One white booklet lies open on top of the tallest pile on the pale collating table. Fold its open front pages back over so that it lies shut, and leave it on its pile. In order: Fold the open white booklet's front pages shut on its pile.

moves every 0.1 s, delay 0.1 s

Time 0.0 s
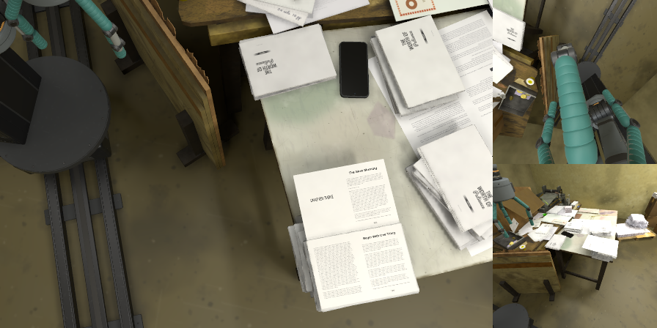C577 R436666346500600500487500401128e391626362

hold
B501497501
B505488504
B509475508
B513463511
B517453514
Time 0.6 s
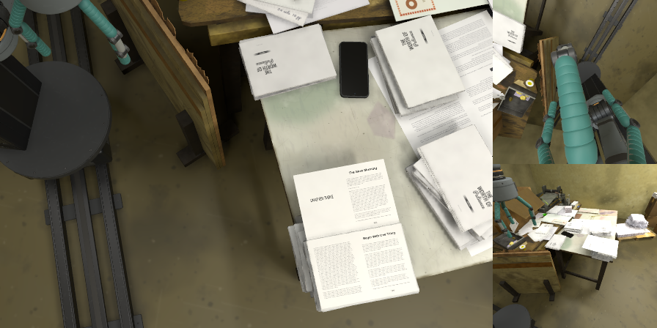C577 R437666344500600500489499401128e392626358

B519446517
B520441519
B519439519
B518440518
B516444517
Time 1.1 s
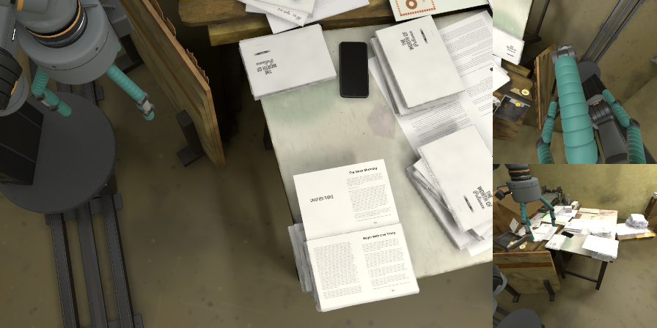C577 R447666320500600500495500400128e401626332

B514450515
B511460513
B507471509
B504483505
hold
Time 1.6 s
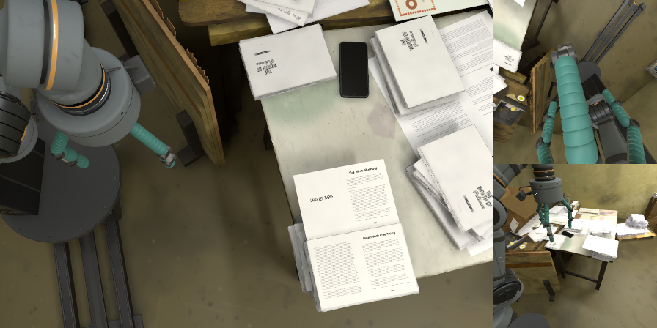C577 R454666301500600500500500400128e408626311

hold
hold
hold
hold
hold
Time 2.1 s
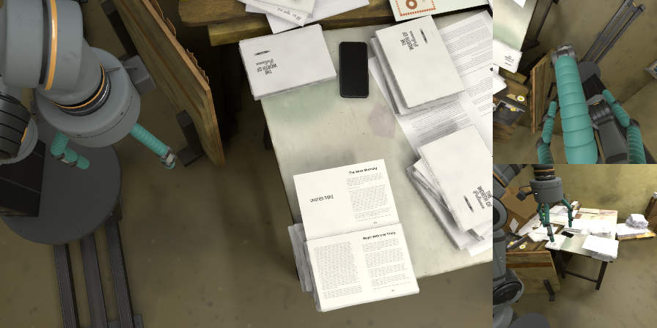C577 R455666300500600500500500400128e408626310

hold
R504508498496497500460
R509518496492494500460
R518527496491492496460
R525533496493493492460
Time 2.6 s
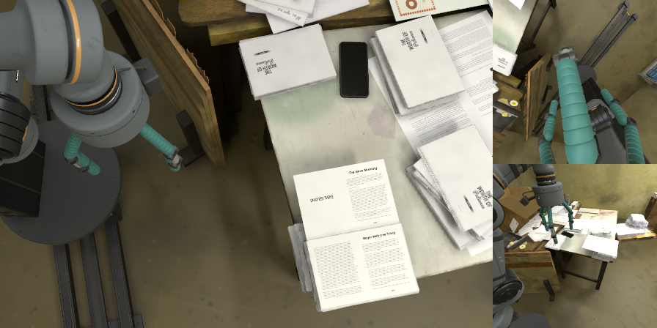C577 R457671299500600493506493400118e407626312

R528536497496495488460
R529538498498496484460
R529539498499496482460
R528538498499497481463
R528539497498496480500
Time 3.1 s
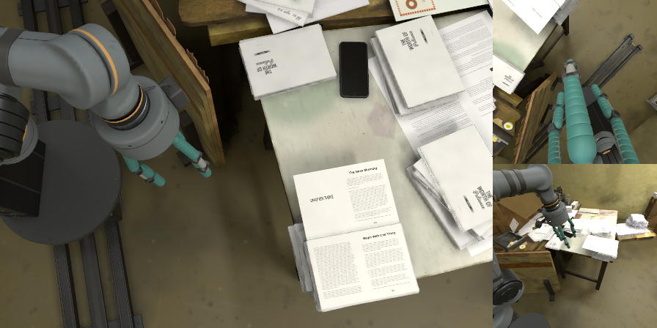C577 R472692298524596487512484402073e397623313

R528540496498495480500
R527539496498494480500
R527538496498493481500
R527538497497491482500
R529538496497490482500
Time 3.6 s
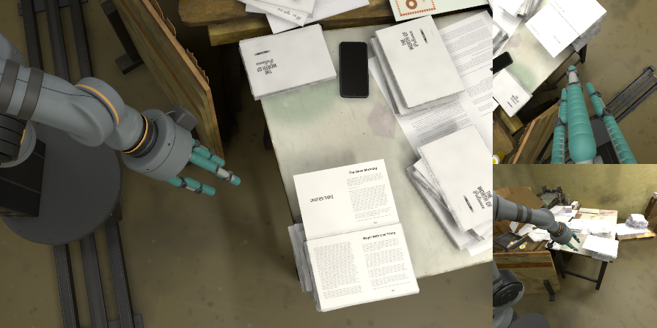C577 R487713296556582488516476404050e394623312

R532538496499490483500
R534539495500489483500
R531540496502489483500
R525540497504489483500
R518538498504490482500
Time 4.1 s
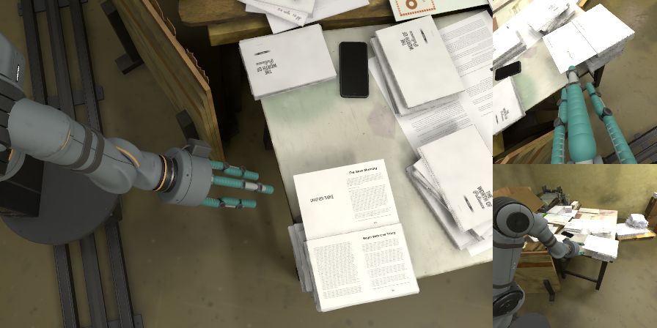C577 R504733295579561501524470408050e418633300

R514537499503492481500
R512534500502493481500
R512530500501494481500
R510524499500495481500
R509518500500496482500
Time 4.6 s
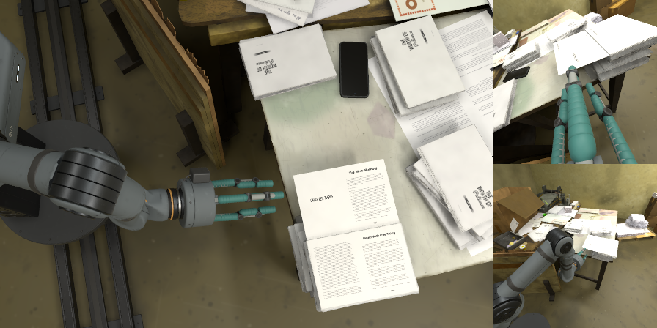C577 R512750294594531515526465410050e442666284

R505511500500497488500
hold
hold
hold
R516499505499501501500
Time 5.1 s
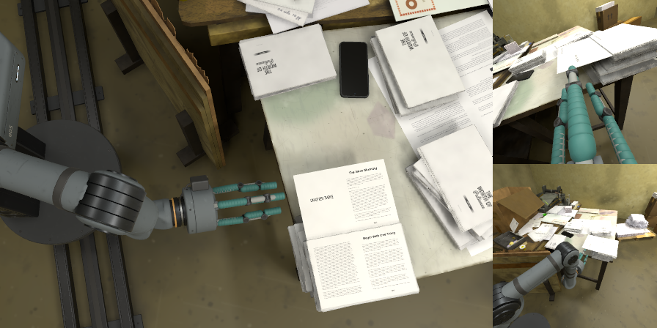C577 R514754294597517518523462411050e445683279

R531498509500501501500
R535498510502501501500
R530499505506501502500
R524495503512502502500
R518490503517504503500
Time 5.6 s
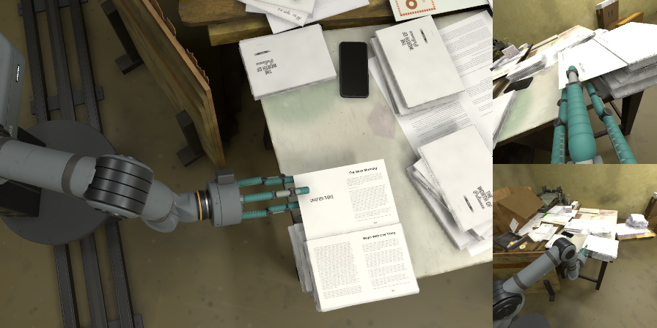C577 R527753298597518518523465409050e449682285

R510483501519504504500
R504477497519504504500
R501474492519504503500
R502473490519503503500
R503473487519503503500
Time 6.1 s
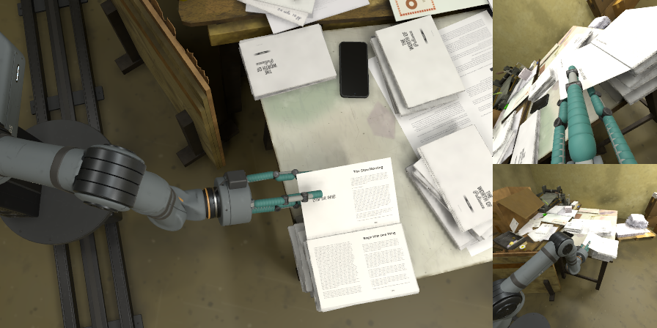C577 R532742297597518517517502401050e447674287

R503473483519503503500
R503476480519503503500
R504479478519504503500
R505482476520504503500
R505484475520503503500
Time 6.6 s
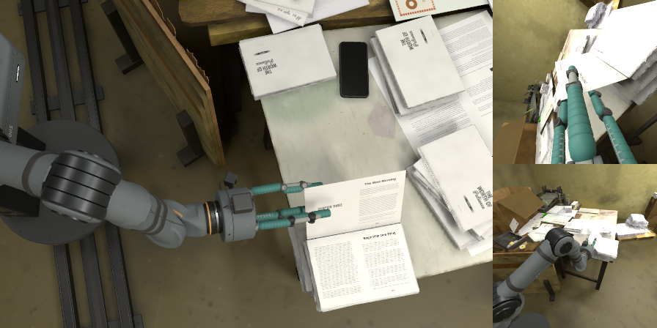C577 R534731288597518517510534407050e440663282

R504488473519503503500
R504491473519504503500
R504495473519504503500
R505498473519503503500
R505501472519503503500
